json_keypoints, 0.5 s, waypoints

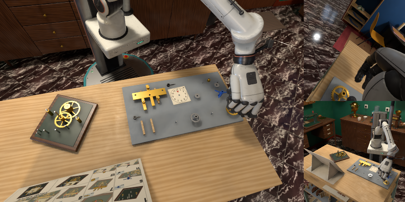R 814 179 76, 4 -1 -100, 93 -35 5, 22, tips 24 36 155, 24 97 157, 9 62 106, -14 57 94, -30 55 85. Base. Camera 870 -300 661, -38 30 -87, 55 83 5
{"arm": {"points": [809.0, 180.6, 195.4, 794.8, 186.4, 74.6, 833.9, 171.7, 76.5], "thumb": [23.6, 36.1, 155.0], "index": [23.8, 96.8, 156.5], "middle": [8.7, 61.7, 105.7], "ring": [-13.7, 57.1, 94.2], "little": [-30.3, 55.4, 85.2]}, "base": [0.0, 0.0, 0.000]}

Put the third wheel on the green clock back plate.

{"arm": {"points": [813.5, 187.6, 166.2, 794.2, 195.1, 46.1, 833.6, 180.3, 46.2], "thumb": [23.7, 36.0, 154.9], "index": [23.8, 96.0, 155.8], "middle": [8.6, 61.7, 106.0], "ring": [-13.7, 57.0, 94.1], "little": [-30.1, 55.4, 85.4]}}
